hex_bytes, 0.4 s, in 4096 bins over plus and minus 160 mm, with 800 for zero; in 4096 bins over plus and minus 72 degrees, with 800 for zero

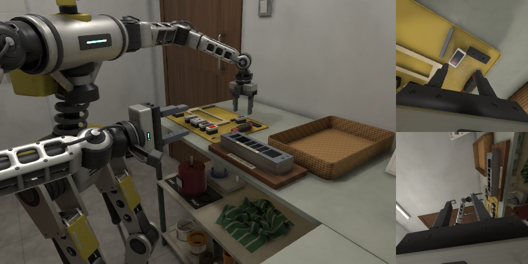R -40 217 608, 74 0 67, 0 100 0, 48. L 187 374 1174, 2 100 1, 75 -1 -67, 62. Base. Camera 1246, -1 37 93, 100 2 0

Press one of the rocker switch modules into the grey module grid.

8008008008008008008FB8877927ED8047F54666F5800800800
